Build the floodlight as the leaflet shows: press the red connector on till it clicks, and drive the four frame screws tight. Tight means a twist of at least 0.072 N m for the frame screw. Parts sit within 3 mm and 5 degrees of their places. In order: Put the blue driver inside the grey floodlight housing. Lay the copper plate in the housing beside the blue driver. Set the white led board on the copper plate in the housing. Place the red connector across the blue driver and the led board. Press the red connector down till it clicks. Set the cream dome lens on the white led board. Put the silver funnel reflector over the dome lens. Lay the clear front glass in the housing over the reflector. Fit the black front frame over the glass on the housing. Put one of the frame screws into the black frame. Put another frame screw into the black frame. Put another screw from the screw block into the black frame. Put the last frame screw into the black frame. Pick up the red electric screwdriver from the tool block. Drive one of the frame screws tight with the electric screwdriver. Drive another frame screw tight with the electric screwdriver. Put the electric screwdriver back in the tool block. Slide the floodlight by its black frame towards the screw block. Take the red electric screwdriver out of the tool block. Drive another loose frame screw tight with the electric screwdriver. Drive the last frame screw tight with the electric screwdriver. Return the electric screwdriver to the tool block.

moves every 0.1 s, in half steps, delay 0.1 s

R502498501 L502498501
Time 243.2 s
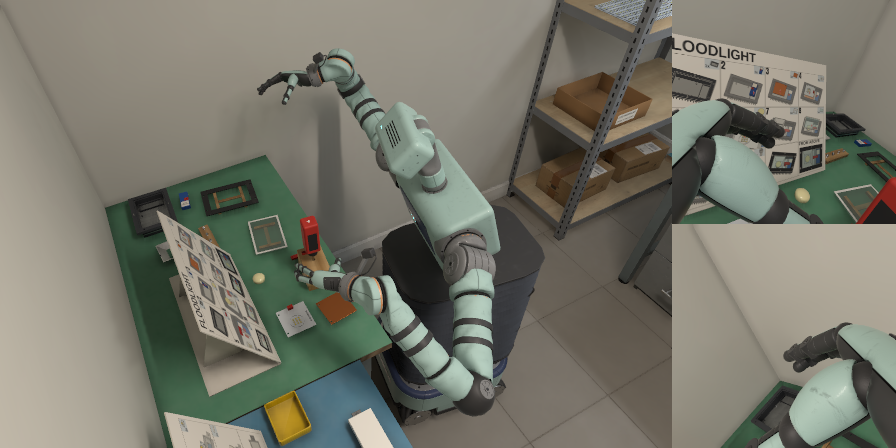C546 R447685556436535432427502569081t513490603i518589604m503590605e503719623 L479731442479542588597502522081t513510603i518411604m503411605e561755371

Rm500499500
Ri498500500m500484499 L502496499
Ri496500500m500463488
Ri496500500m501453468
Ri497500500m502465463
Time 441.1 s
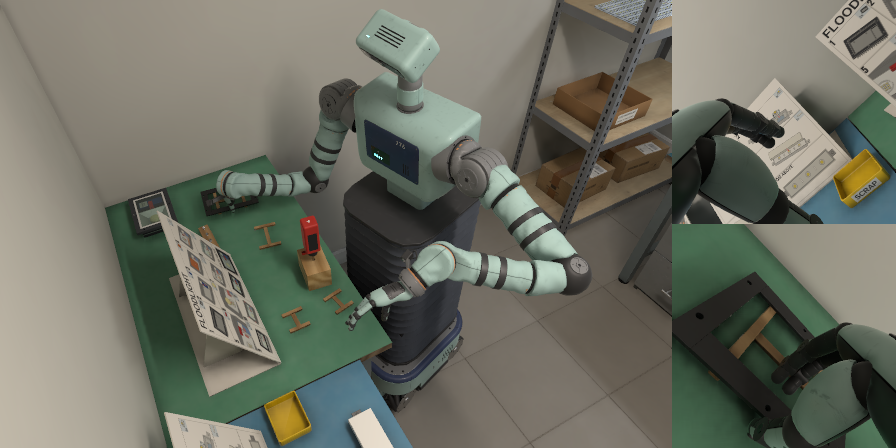C546 R398789557499600504467496594032t513517604i518561605m503562605e471769565 L507735405460589479578545543081t513510603i518411604m503411605e616718421

hold
R502498501t500503500i500497500m500497500
Rt500505500i500495500m500495500
R501498502t500505500m500495500
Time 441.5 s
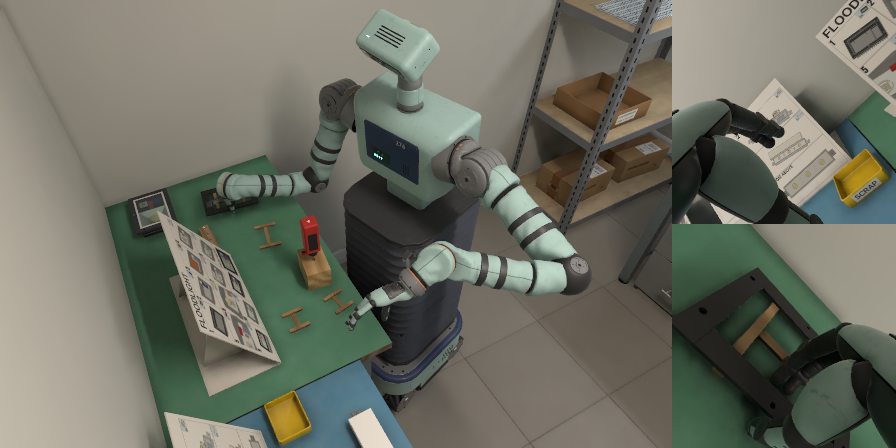C546 R399789557499600504467496594029t513518605i517560605m503560605e471769566 L507735405460589479578545543081t513510603i518411604m503411605e616718421

Rt500505500i500495500m500494500
Rt500504500i500495500m500494500
Rt500504500i500495500m500494500
Rt500500499i500499500m500499500
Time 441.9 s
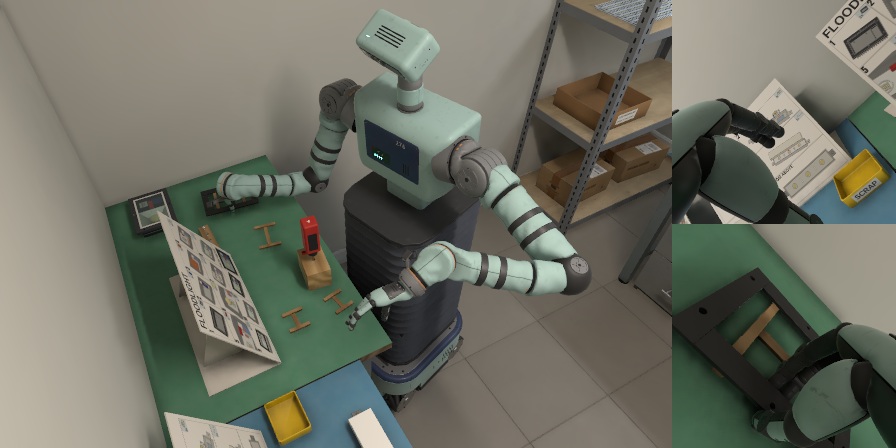C546 R399789557499600504467496594018t513523605i518554606m503553606e471769566 L507735405460589479578545543081t513510603i518411604m503411605e616718421

Rt501509497i500495498m500497498
Rt502519494i500490496m500494497
Rt502524491i499486494m500492496
Ri499486495
Rm501491497
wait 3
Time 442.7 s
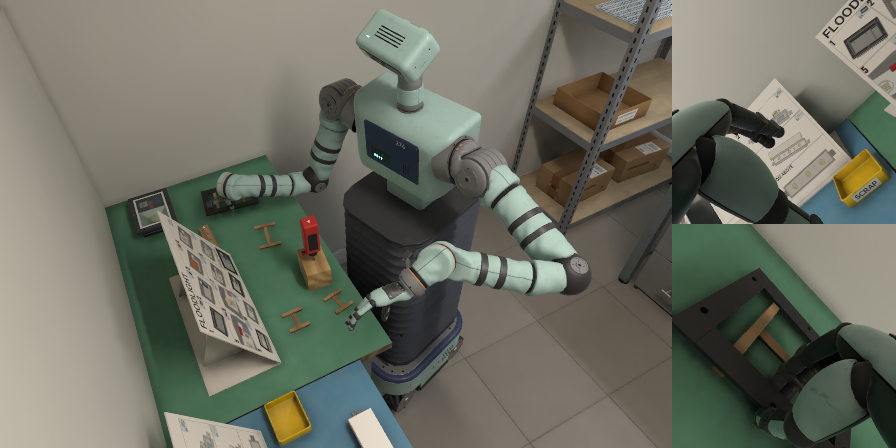C546 R399790557499600504467496594015t513525604i517553605m504553606e471769566 L507735405460589479578545543081t513510603i518411604m503411605e616718421

R501490502
R501482502
R501474502
R501470502
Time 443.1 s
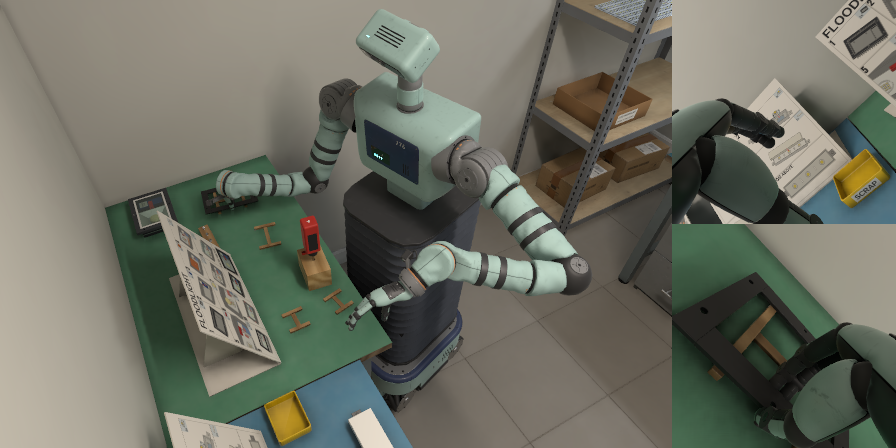C546 R398787557499600504467496594015t513525604i517553605m504554606e471769565 L507735405460589479578545543081t513510603i518411604m503411605e616718421

R502466499
R502468501e500498473
R501480502e501498481
Re500500494
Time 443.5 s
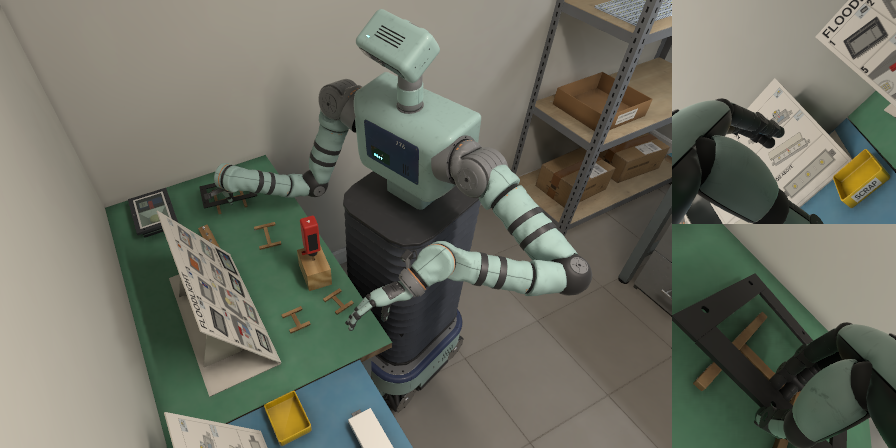C546 R399781557499600503467496594015t513526604i517554605m504554606e470768560 L507735405460589479578545543081t513510603i518411604m503411605e616718421

R501496502
Rt502521492i500484494m500490495
R498496501501498502500
R493492498501490502500
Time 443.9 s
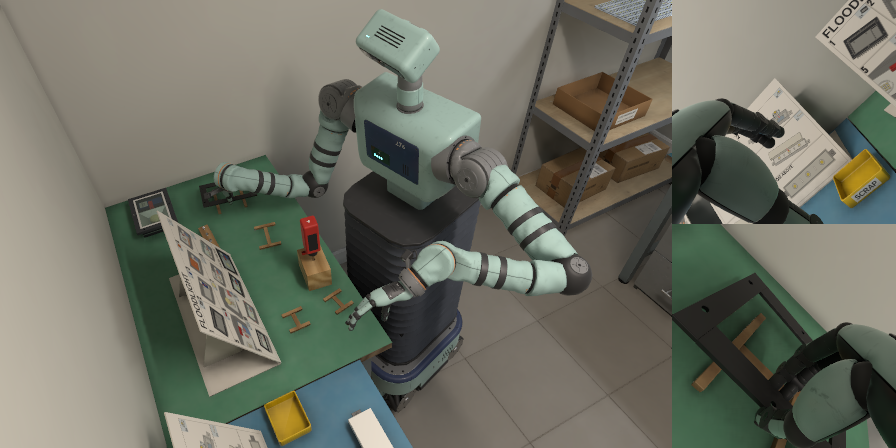C546 R398781557499600504467496594015t513526604i518553605m504554606e470768559 L507735405460589479578545543081t513510603i518411604m503411605e616718420

R486488494501482502500
R478484490502474501500
R473480487502468501500
R471480486501464502500e476492532
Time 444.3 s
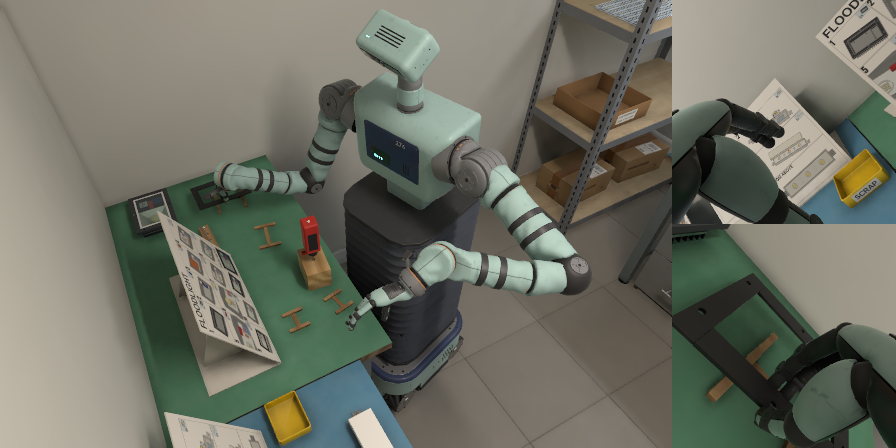C546 R394778554497600505449494586015t513526604i518553605m504554606e466767565 L507735405460589479578545543081t513510603i518411604m503411605e616718420

R469478486501462502500
R467478487501462502500
R467480487501462502500
R466482491501462502500
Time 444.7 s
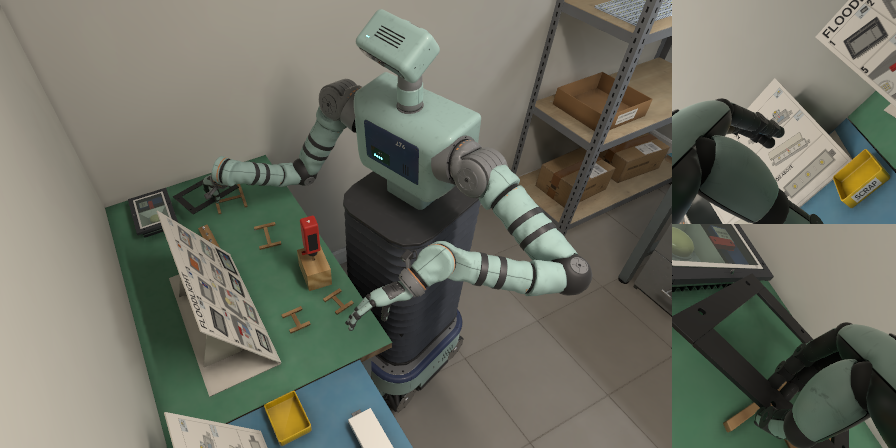C546 R387774551495600505429493570015t513526604i518553605m504554606e461765571 L507735405460589479578545543081t513510603i518411604m503411605e616718420

R465484494501462502500
R465488494500462500500e464466561
R465490496498462501500
R465490500498462499500
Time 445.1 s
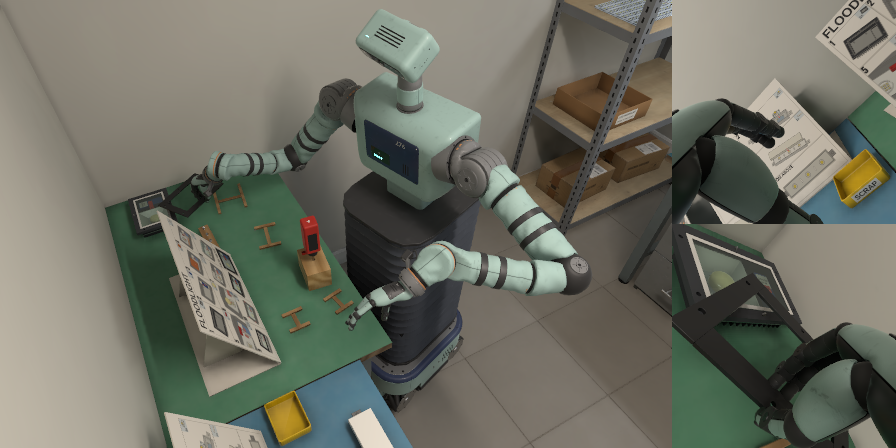C546 R378772549493600504410492544015t513526604i518553605m504554606e452757586 L507735405460589479578545543081t513510603i518411604m503411605e616718421

R463492501498460499500
R463492501498460499500
R463494503498462499500
R462494505498462501500
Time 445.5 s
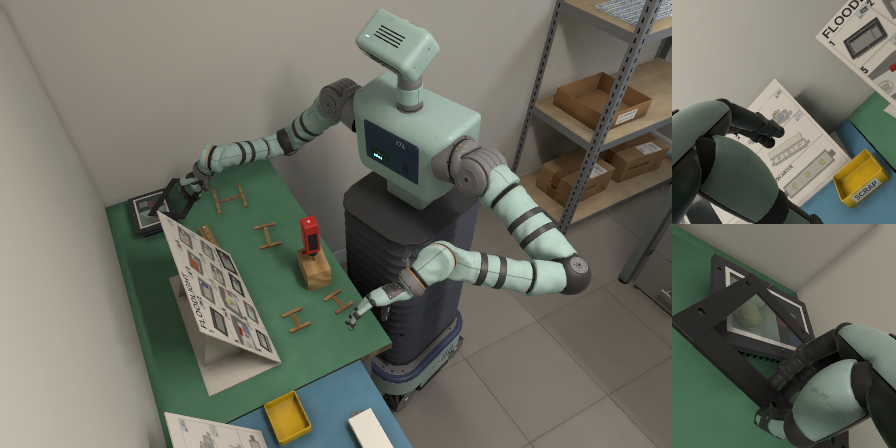C546 R369772549495600502401495516015t513526604i518553605m504554606e446749596 L506735405460589479578545543081t513510603i518411604m503411605e616718421

R459494508498462501500
R457494511498462501500
R454494514499462502500
R453494516499462504500
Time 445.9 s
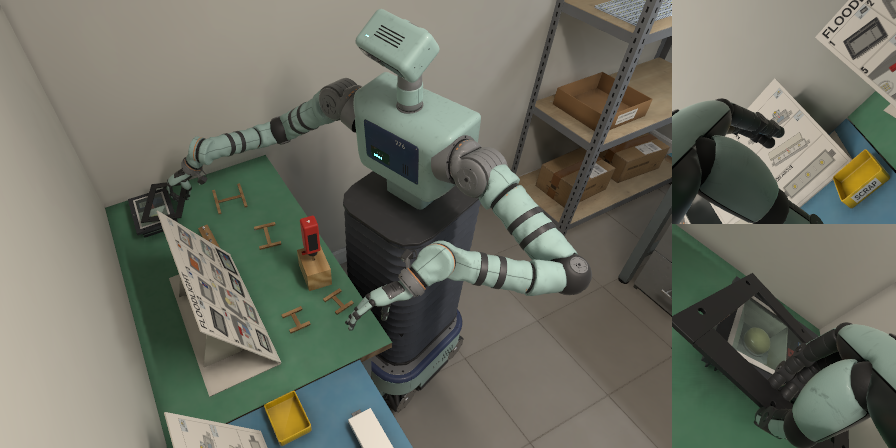C546 R361772551495600500401495490015t513526604i518553605m504554606e443743600 L506735405460589479578545543081t513510603i518411604m503411605e616718421

R451494517499462504500
R453494518499464504500
R459496516499468504500
R472512512499480502500t503521492
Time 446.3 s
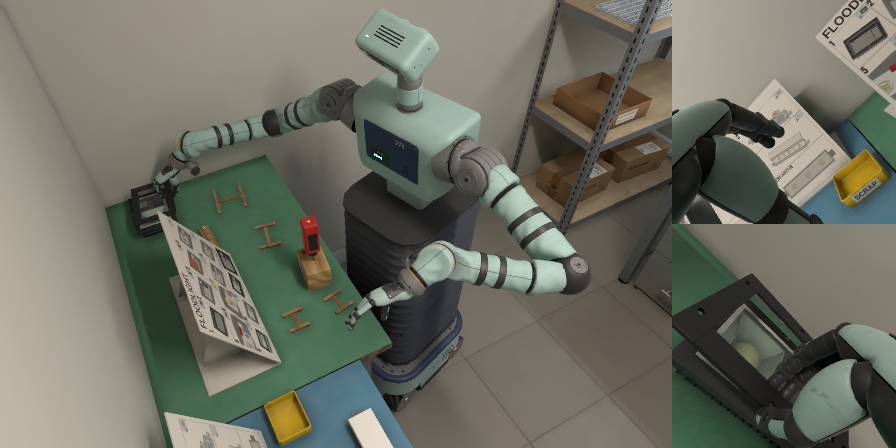C546 R350772554493600499407493463015t513526604i518553605m504554606e438737601 L506735405460589479578545543081t513510603i518411604m503411605e616718421

R485524506499490502500
R497516503
R502502501
hold
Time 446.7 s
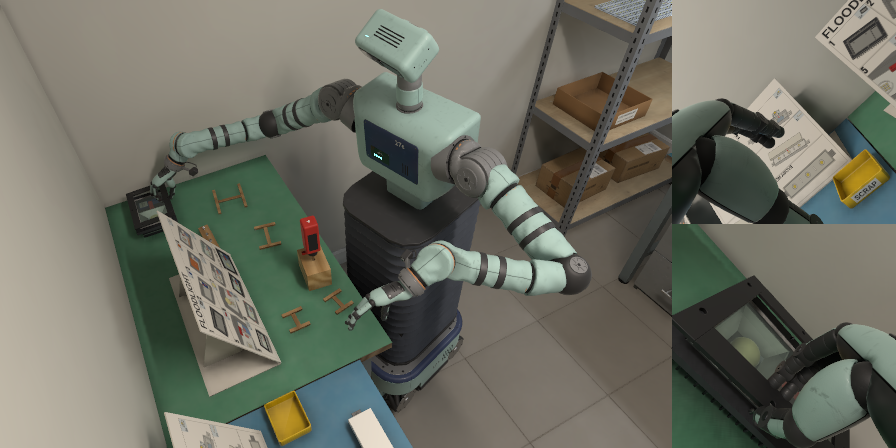C546 R347776556493600498410493456015t514525604i518553605m504553605e437736599 L506735405460589479578545543081t513510603i518411604m503411605e616718421

R502496499
hold
hold
R502500499498500501500
R502504499496500499500
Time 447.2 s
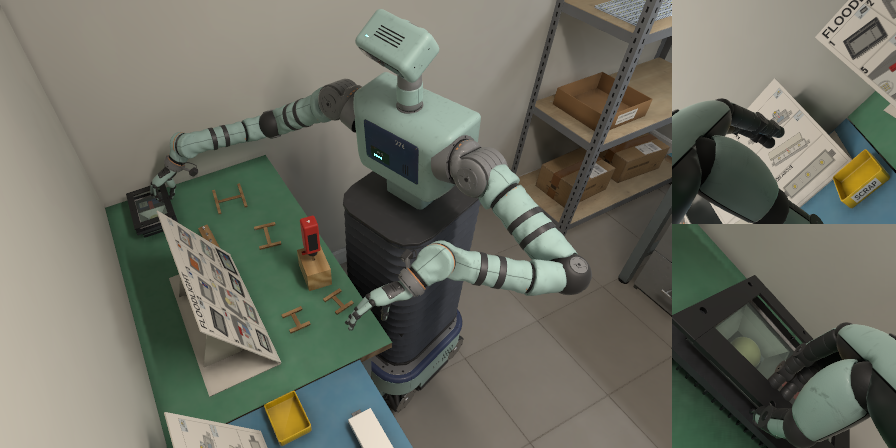C546 R347776555493600498410492456015t514525604i518553605m504553605e437736599 L506735405460589479578545543081t513510603i518411604m503411605e616718421

R502504499495498497500
R502504499
R502504499
R502504499500500500500
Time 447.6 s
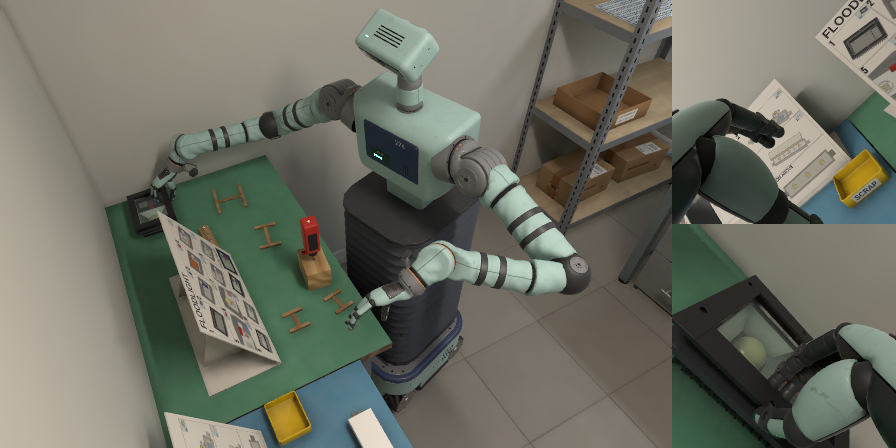C546 R347778555494600495411493456015t514525604i518553605m504553605e437737598 L506735405460589479578545543081t513510603i518411604m503411605e616718421

R502502501
R502502501
R502502501
R502502501499500502500
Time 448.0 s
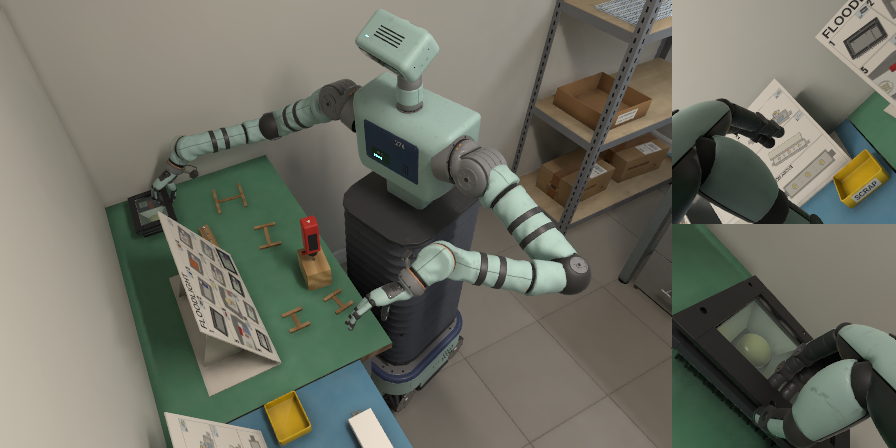C546 R347780555494600495411493455015t514525604i518553605m504553605e437737597 L506735405460589479578545543081t513510603i518411604m503411605e616718421

hold
R502500501t501516495i499488496m500493497
Rt500505499i500496499m500497499
Rt500499500i500501500m500501500
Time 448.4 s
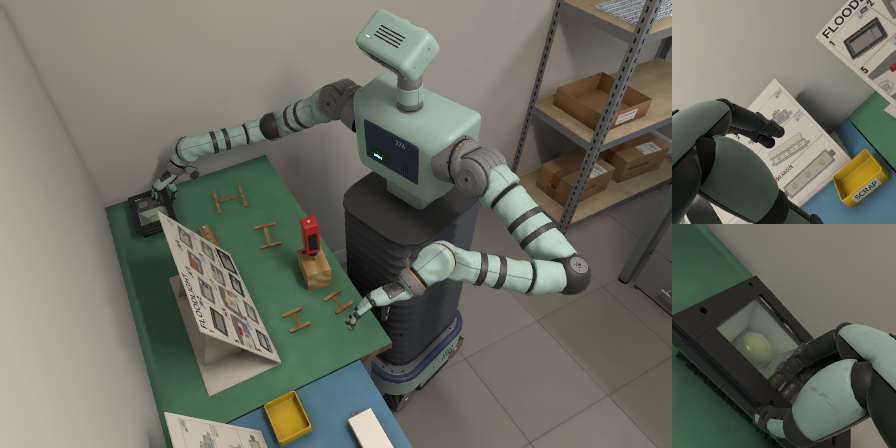C546 R347780555493600495411492456015t514525604i518553605m504553605e437738597 L507735405460589479578545543081t513510603i518411604m503411605e616718421

Rm500502500
Rt500499499i500502500m500503500
Rt500499500i500503500m500503501
Rt500495500i500506500m500507501
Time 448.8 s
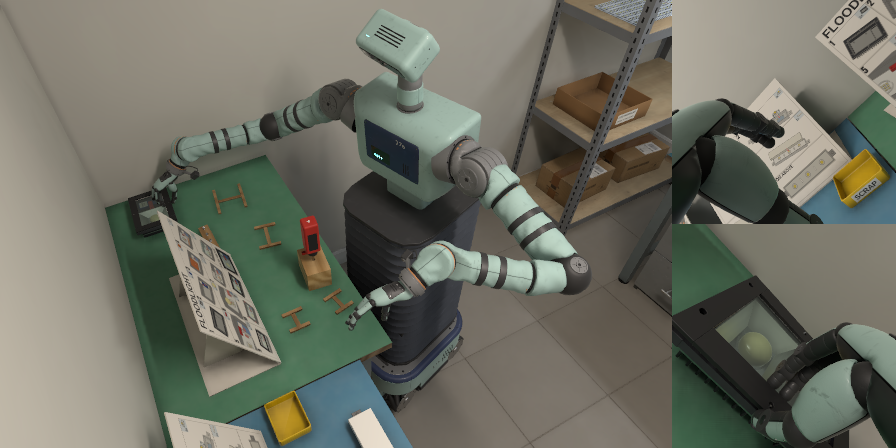C546 R347780555493600495411492456020t514523604i518555605m504555605e437738597 L507735405460589479578545543081t513510603i518411604m503411605e616718420

Rt499495500i500507500m500507500
R500498500t499497500m500507500
Ri499501500m500505500
R502496499
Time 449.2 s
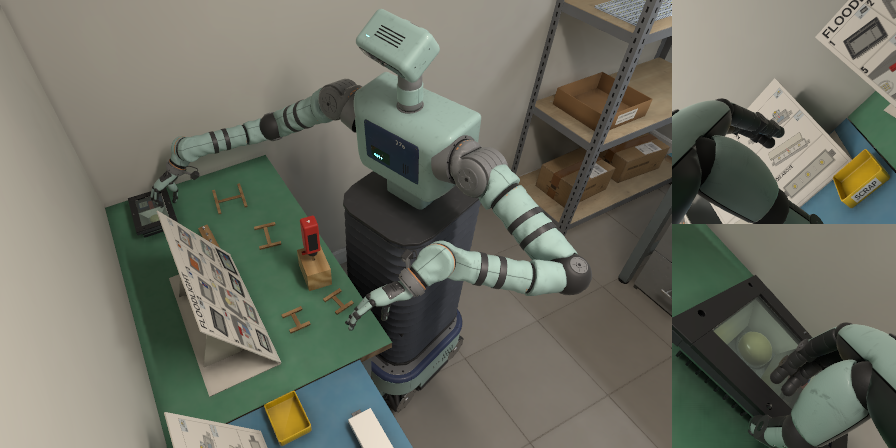C546 R347780555493600495411492456030t513518604i518561605m504561605e437738597 L507735405460589479578545543081t513510603i518411604m503411605e616718420

R502488501
R502480501m500499500
R502474501m500498500
R502474501m500498500
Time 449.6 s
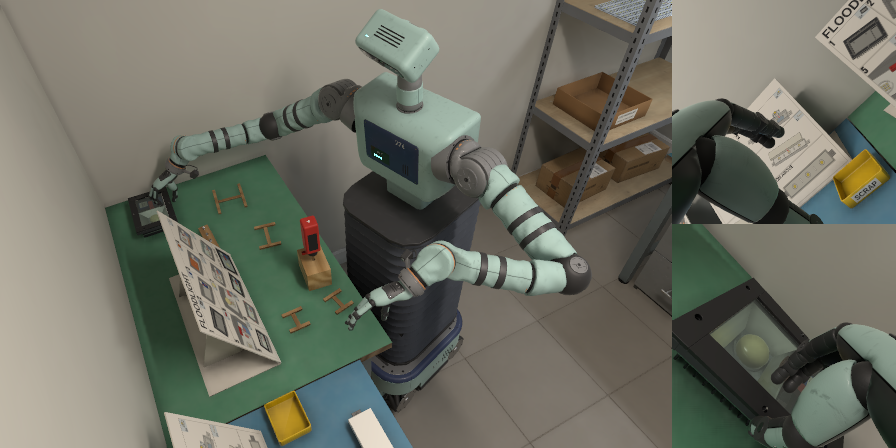C546 R347778555493600495411492456031t513518604i517561605m504563605e437737598 L506735405460589479578545543081t513510603i518411604m503411605e616718421

R502482499
hold
hold
hold
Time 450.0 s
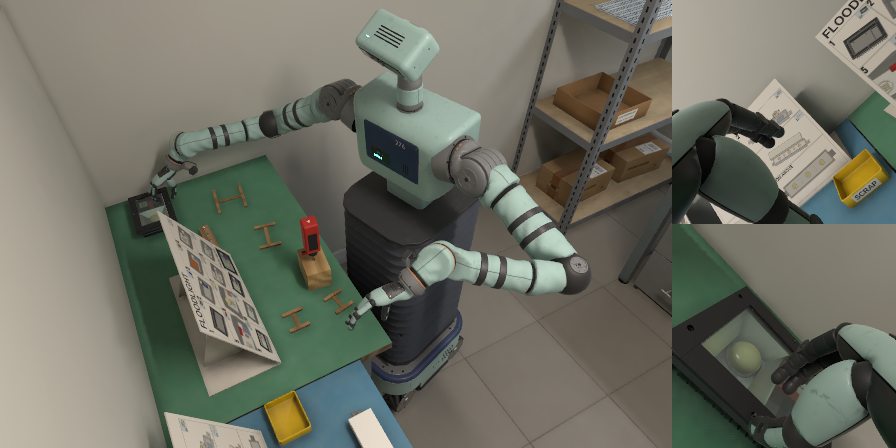C546 R347775555493600495411492456030t513518604i517561605m504561605e437736598 L506735405460589479578545543081t513510603i518411604m503411605e616718421

R502496501
hold
R502494501
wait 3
Rt499499501i500501501m500499500
Rt499493502i499508502m500491495
